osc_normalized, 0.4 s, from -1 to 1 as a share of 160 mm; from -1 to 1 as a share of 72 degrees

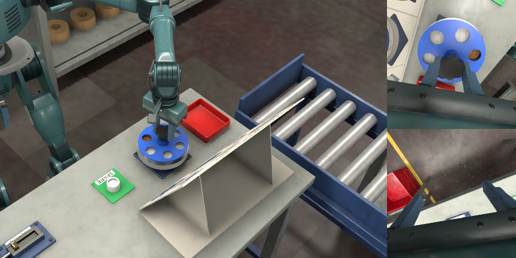R 394 -134 171, 0 0 -100, 0 100 0, 110. L 571 285 103, 0 0 -100, -92 -40 0, 38. Base. Camera 1363 -247 1151, -53 43 -73, 56 83 7

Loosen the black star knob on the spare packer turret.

[0.000, 0.000, 0.000, 0.000, 0.000, 0.000, -1.00, -0.002, 0.000, 0.001, 0.005, -0.002, 0.644, 0.53, 0.000, 0.000, 0.000]
